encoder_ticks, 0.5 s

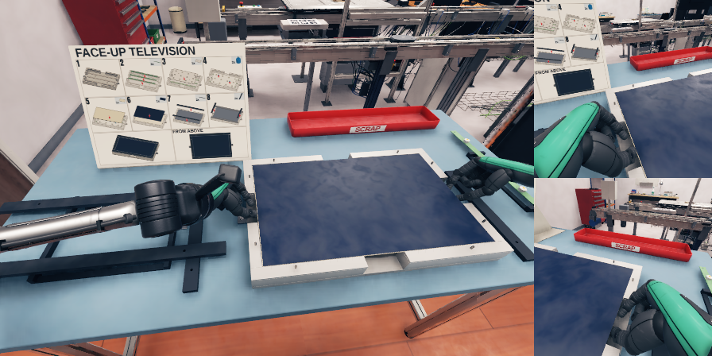R joints 74 93 -91 81 147 -46 -32, 445 -490 29, -1 54 -84, 100 1 0, 8, tips 15 30 124, 16 63 125, 6 44 74, -10 40 66, -21 39 60. L joints 72 49 -88 126 29 -53 104, 438 -8 36, 0 -56 -83, -100 -1 1, 6, tips 20 -32 124, 15 -62 125, 7 -44 74, -10 -40 66, -22 -39 59. Torso joints 258. Base. Head -6 40. Camera 129 -8 445, 69 -8 -72, -10 -99 1
2895,3110,1015,2975,3718,1529,1679,8,15,30,124,16,63,125,6,44,74,-10,40,66,-21,39,60,2864,2609,1050,3482,2383,1447,3233,6,20,-32,124,15,-62,125,7,-44,74,-10,-40,66,-22,-39,59,258,0,0,2048,1979,2500

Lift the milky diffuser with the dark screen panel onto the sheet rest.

2895,3102,1016,2962,3719,1524,1677,8,15,30,124,16,63,125,6,44,74,-10,40,66,-21,39,59,2857,2596,1044,3472,2366,1439,3239,9,6,-28,124,15,-63,125,7,-44,74,-10,-40,67,-21,-38,59,258,0,0,2048,1980,2499
